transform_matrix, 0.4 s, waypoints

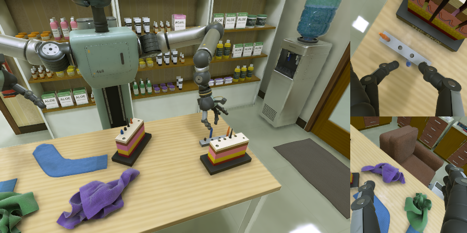R 478 -336 1163, 82 29 -50, 50 -79 36, 126, tips 0 -75 145, 23 74 147, 0 74 147, -23 74 147. L 524 376 903, 36 13 -92, 38 -92 1, 36, tips 0 28 145, 23 -103 129, 0 -26 147, -23 -102 129. Base. Camera 1118 -110 1481, -73 35 -58, 43 91 1
right matrix: 0.291 0.496 0.818 0.478 0.542 -0.790 0.286 -0.336 0.789 0.360 -0.498 1.163; gripper: 0.126; thumb: 0.000 -0.075 0.145; index: 0.023 0.074 0.147; middle: 0.000 0.074 0.147; ring: -0.023 0.074 0.147
left matrix: 0.850 0.384 0.360 0.524 0.360 -0.923 0.135 0.376 0.384 0.015 -0.923 0.903; gripper: 0.036; thumb: 0.000 0.028 0.145; index: 0.023 -0.103 0.129; middle: 0.000 -0.026 0.147; ring: -0.023 -0.102 0.129
base: 0.000 0.000 0.000

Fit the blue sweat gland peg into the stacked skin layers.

right matrix: 0.290 0.496 0.819 0.478 0.542 -0.790 0.286 -0.336 0.789 0.361 -0.498 1.163
left matrix: 0.849 0.384 0.362 0.523 0.357 -0.923 0.142 0.375 0.389 0.009 -0.921 0.887; gripper: 0.026; thumb: 0.000 0.023 0.145; middle: 0.000 -0.020 0.147
